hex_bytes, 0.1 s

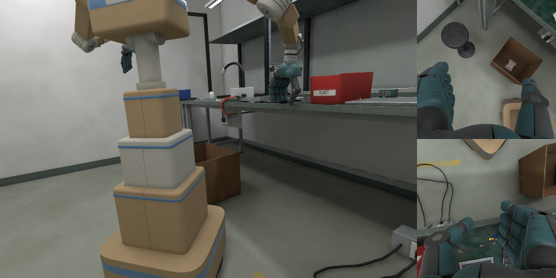R 387 71 1139, -9 99 12, -36 -14 92, 59, tips 0 -44 180, 43 41 184, 14 41 184, -14 41 184, -43 41 184. L -510 -205 1700, 13 90 42, 95 0 -30, 156, tips 0 97 180, 43 -93 183, 14 -93 183, -14 -93 183, -43 -93 183. Camera 858, -2 22 98, 100 7 0

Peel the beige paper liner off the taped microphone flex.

80480281A8008008009EC800800800800800800800800800800800800800800800800800800800800800000800800800800800800800800800800800800800800800
